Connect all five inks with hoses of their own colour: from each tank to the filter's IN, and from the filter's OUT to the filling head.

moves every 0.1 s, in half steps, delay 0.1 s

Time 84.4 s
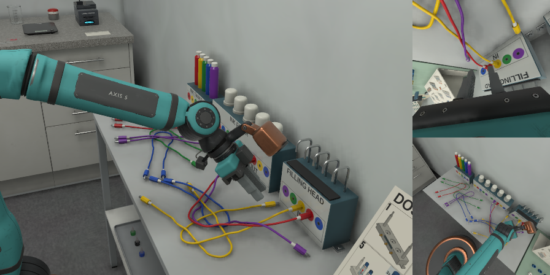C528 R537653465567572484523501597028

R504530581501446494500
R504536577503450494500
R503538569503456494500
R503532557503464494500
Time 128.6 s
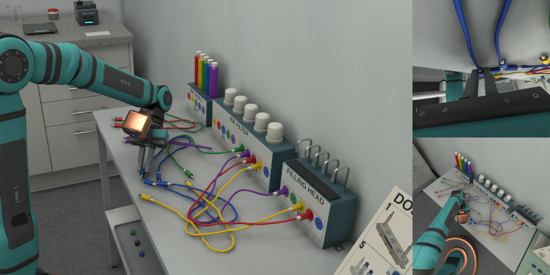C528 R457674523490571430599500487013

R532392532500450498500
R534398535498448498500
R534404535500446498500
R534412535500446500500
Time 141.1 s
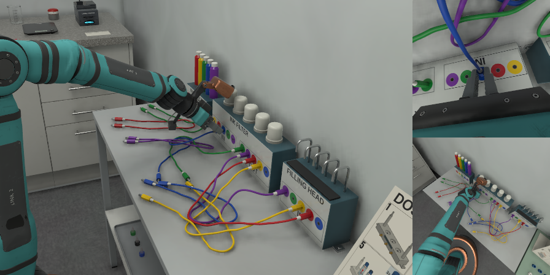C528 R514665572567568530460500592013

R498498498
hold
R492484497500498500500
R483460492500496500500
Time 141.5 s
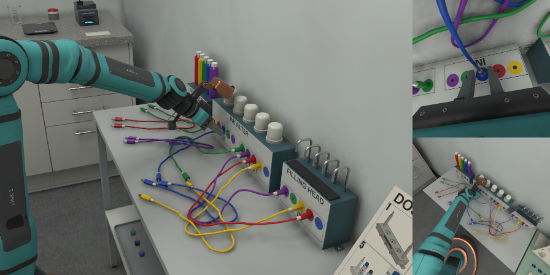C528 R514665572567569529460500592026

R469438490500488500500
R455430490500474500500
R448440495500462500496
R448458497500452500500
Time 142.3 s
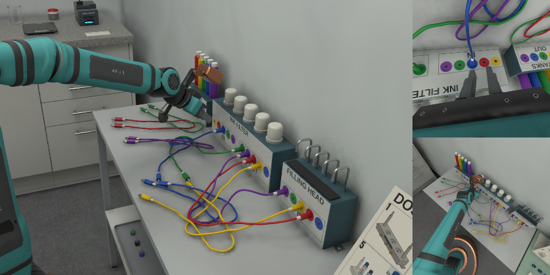C528 R503654571554569547434500575022

R455490504500446500500
R455492506502446500500
R455492506502446500500
R453494506502446500500
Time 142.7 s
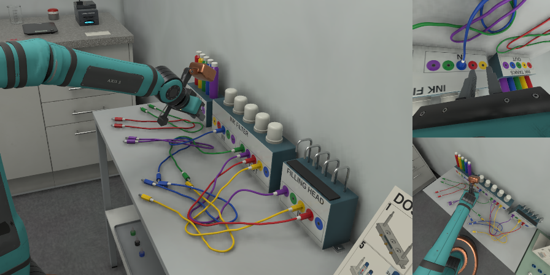C528 R496653572539570560416500555022

R453494506502446500500
R453496506502446500500
R453496506502444500500
R455496504502446500500
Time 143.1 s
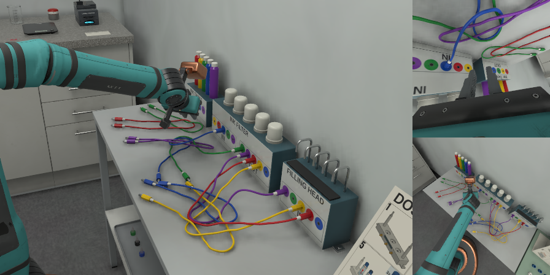C528 R489653573521569569404500529022

R453496504500446500500
R455496504500446500500
R455498504500446500500
R455498504500446500500
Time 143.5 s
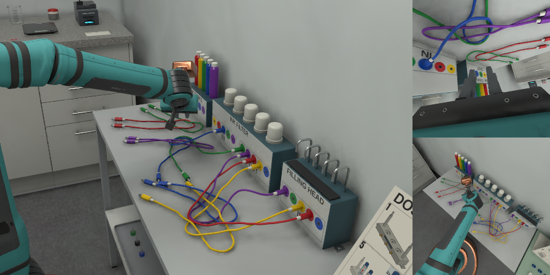C528 R482652574501569572400500501022

R453498504500446500500
R453498504500446500500
R453498504500446502500
R455498506500446502500
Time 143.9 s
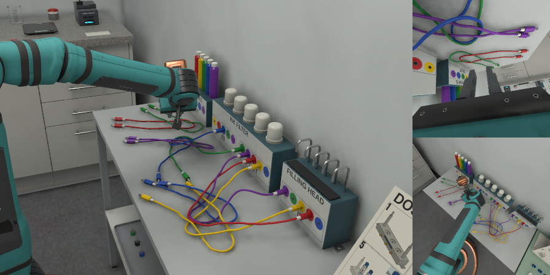C528 R476652575481569569404501473022

R453498504500446502500
R453498504500446500500
R453500504500446500500
R455502504500446500500
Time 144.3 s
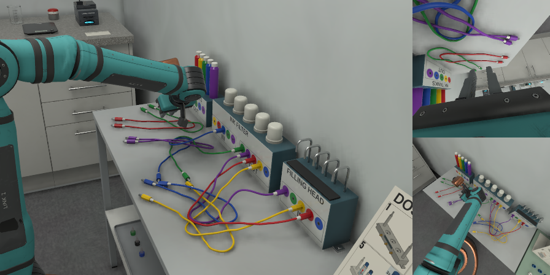C528 R469653576462569561416501446022

R455506504500446502500
R455512504500446502500
R453516504500446502500
R455520504500448500500
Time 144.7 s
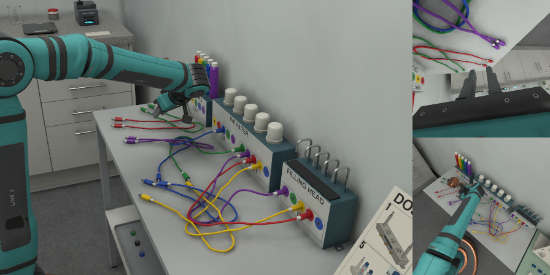C528 R462654577446569548434501425022

R453524502498448500500
R455524504500446500500
R457524503500448500500
R459522503500452502500
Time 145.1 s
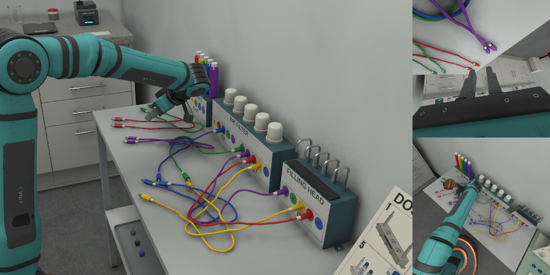C528 R455657577435570531458501409022

R466518502500460502500
R472512500500468500500
R482508500500478500500
R488502498
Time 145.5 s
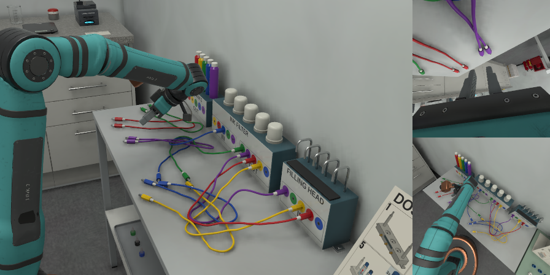C528 R449661578430569515480500402022

hold
hold
R498498498
hold
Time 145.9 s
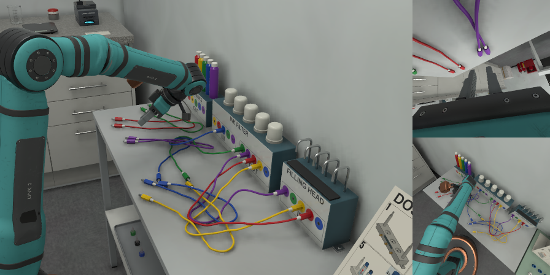C528 R448662578429570511485500401022

hold
R477526505499508496500
R458554511497516492500
R452566512497520490500
R461560509499516490500
R477544503
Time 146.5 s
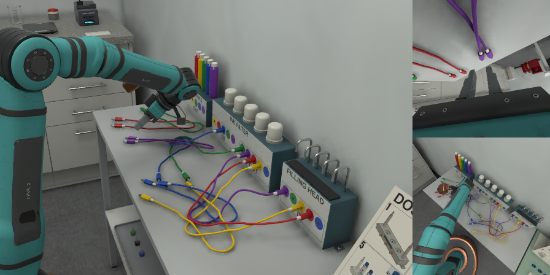C528 R444668580432572514480499402022

R488532500501506496500
R494522501
R498514502
R499508504
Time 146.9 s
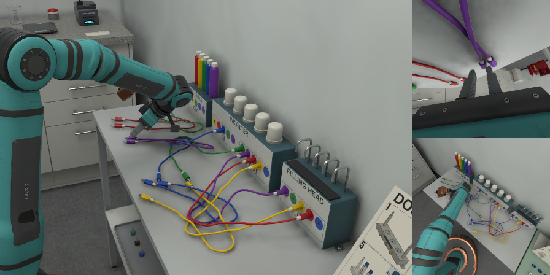C528 R441674580435574517475500403022

R499506504
R499508504
R500512502
R500514500
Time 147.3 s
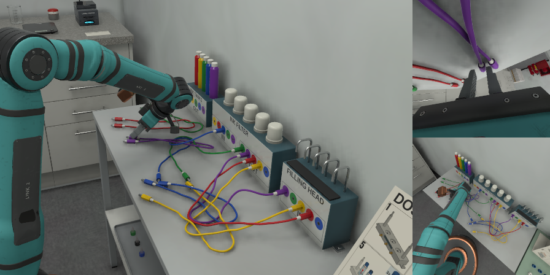C528 R441676581435574517475500403022

R498510498
R498506498
hold
hold
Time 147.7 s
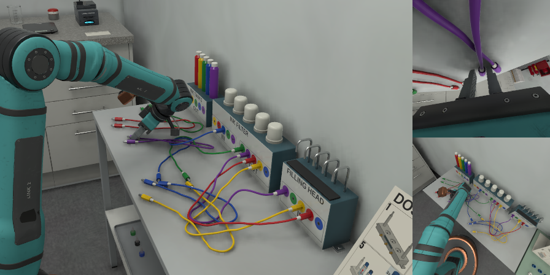C528 R441678582435574517475500403022

R500498498500500500478
hold
hold
hold
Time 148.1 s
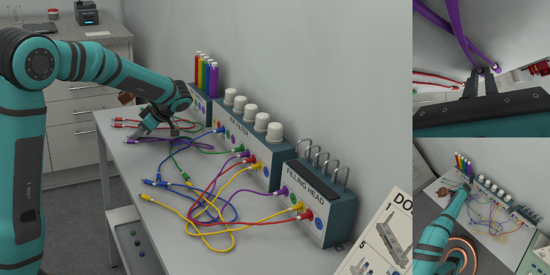C528 R441678582435574517475500403014

R498496498
hold
hold
hold
R506460503500514500500
